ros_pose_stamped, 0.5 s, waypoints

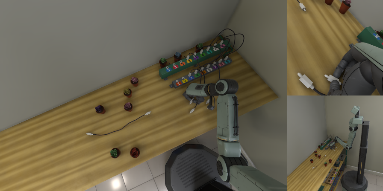R 512 -126 2, -14 1 -99, 89 44 -12, 0, tips 22 41 128, 25 67 131, 8 53 87, -13 48 77. Base. Camera 347 191 840, 38 -8 -92, -45 -88 -11
pose: {position: {x: 0.5123, y: -0.1265, z: 0.0023}, orientation: {x: -0.527, y: -0.847, z: 0.033, w: 0.064}}
gripper: {position: 0.0000}
thumb: {thumb_x: 0.0224, thumb_y: 0.0410, thumb_z: 0.1283}
index: {index_x: 0.0247, index_y: 0.0669, index_z: 0.1308}
middle: {middle_x: 0.0080, middle_y: 0.0527, middle_z: 0.0866}
ring: {ring_x: -0.0133, ring_y: 0.0483, ring_z: 0.0774}
base: {forward: 0.0000, left: 0.0000, turn_left: 0.000}

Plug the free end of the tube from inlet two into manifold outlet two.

thumb: {thumb_x: 0.0234, thumb_y: 0.0498, thumb_z: 0.1248}
index: {index_x: 0.0264, index_y: 0.0571, index_z: 0.1260}
middle: {middle_x: 0.0080, middle_y: 0.0527, middle_z: 0.0828}
ring: {ring_x: -0.0133, ring_y: 0.0494, ring_z: 0.0745}
base: {forward: 0.0001, left: 0.0000, turn_left: 0.000}
